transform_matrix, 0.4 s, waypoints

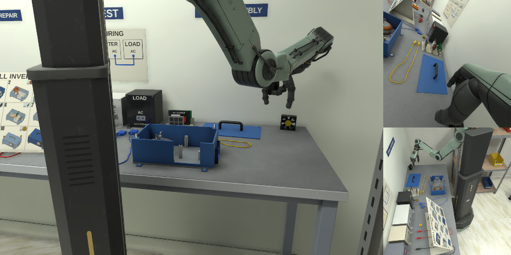R 546 351 140, 1 2 -100, -51 86 1, 48, tips 19 10 149, 19 102 150, 7 52 90, -13 48 79. Base. Camera -46 -611 381, 24 92 -30, 97 -25 0
matrix: -0.862 -0.508 0.013 0.546 -0.507 0.862 0.016 0.351 -0.019 0.007 -1.000 0.140; gripper: 0.048; thumb: 0.019 0.010 0.149; index: 0.019 0.102 0.150; middle: 0.007 0.052 0.090; ring: -0.013 0.048 0.079
base: 0.000 0.000 0.000

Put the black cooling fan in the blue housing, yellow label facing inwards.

matrix: -0.618 -0.742 0.261 0.613 -0.696 0.671 0.257 0.395 -0.366 -0.023 -0.930 0.135; index: 0.020 0.103 0.150
